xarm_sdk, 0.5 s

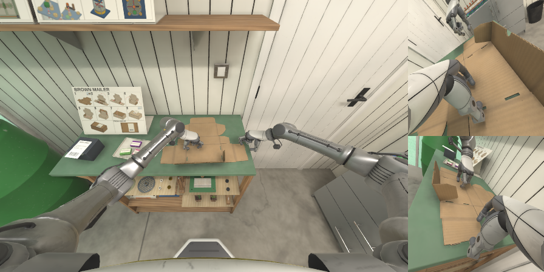R 628 -244 45, -2 23 -97, 54 82 18, 27, tips 15 21 122, 17 80 124, 6 47 81, -11 44 72. L 648 64 6, 1 0 -100, -17 98 0, 28, tips 15 -20 122, 17 -81 123, 6 -47 80, -11 -44 71. Base. Head 0 48. Camera 130 -1 696, 67 0 -74, 0 -100 0
right.set_servo_cartesian([628.5, -244.5, 44.6, 169.5, -8.1, 148.3])
right.set_gripper_position(220)
right.move_thumb(14.8, 20.7, 122.2)
right.move_index(16.5, 80.5, 123.7)
right.move_middle(6.4, 47.1, 80.5)
right.move_ring(-10.7, 43.6, 71.5)
left.set_servo_cartesian([647.7, 64.4, 6.5, -179.7, 0.4, -169.9])
left.set_gripper_position(226)
left.move_thumb(14.7, -20.4, 122.1)
left.move_index(16.5, -81.0, 123.2)
left.move_middle(6.4, -47.3, 80.2)
left.move_ring(-11.1, -43.7, 71.4)
base.move(0.0, 0.0, 0.0)
head.move(0.0, 47.9)

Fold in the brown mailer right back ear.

right.set_servo_cartesian([629.3, -245.3, 24.0, 169.8, -7.8, 148.2])
right.set_gripper_position(219)
right.move_thumb(14.5, 20.6, 122.1)
right.move_index(16.6, 81.2, 123.2)
right.move_middle(6.4, 46.5, 80.2)
right.move_ring(-10.7, 43.7, 71.5)
left.set_servo_cartesian([645.5, 65.6, -8.3, -181.0, 0.0, -169.9])
left.set_gripper_position(276)
left.move_thumb(14.8, -20.5, 123.1)
left.move_index(14.7, -93.0, 127.4)
left.move_middle(6.4, -47.3, 80.1)
left.move_ring(-11.1, -43.7, 71.3)
base.move(0.1, -0.1, 0.0)
